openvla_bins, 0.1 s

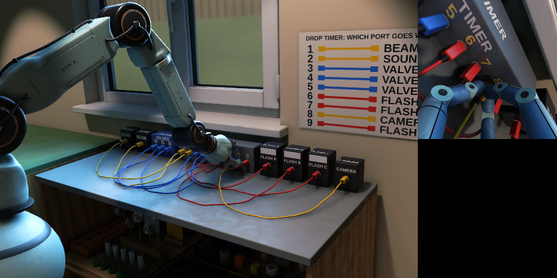R 85 64 1377, 56 31 77, 82 -36 -45, 3, tips 0 -13 145, 2 1 140, -11 7 145. Base. Camera 484, -6 -96 -27

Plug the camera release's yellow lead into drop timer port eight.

128 128 128 128 128 128 0 128 128 128 128 128 128 128 128 128 128 128 128
